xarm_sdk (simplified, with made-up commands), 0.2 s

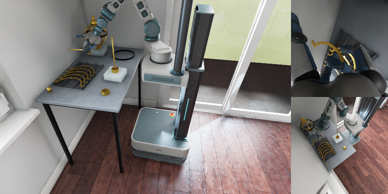R 638 -56 899, 58 5 -81, -76 37 -53, 84, tips 0 -126 136, 15 0 157, 0 -23 99, -15 0 157. Base. Camera -45 1116 1457, 14 -77 -62, -98 -20 2
arm.set_servo_cartesian([638.1, -55.7, 899.3, -146.9, 14.9, -106.4])
arm.set_gripper_position(444)
arm.move_thumb(0.0, -126.2, 135.8)
arm.move_index(15.4, 0.0, 156.7)
arm.move_middle(0.0, -23.5, 98.6)
arm.move_ring(-15.5, 0.0, 156.8)
base.move(0.0, 0.0, 0.0)

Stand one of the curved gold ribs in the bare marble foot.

arm.set_servo_cartesian([638.5, -56.7, 943.9, -155.5, 28.2, -122.5])
arm.move_thumb(0.0, -126.3, 135.7)
arm.move_index(2.2, 0.0, 149.5)
arm.move_middle(0.0, -23.5, 99.1)
arm.move_ring(-2.1, 0.0, 149.5)
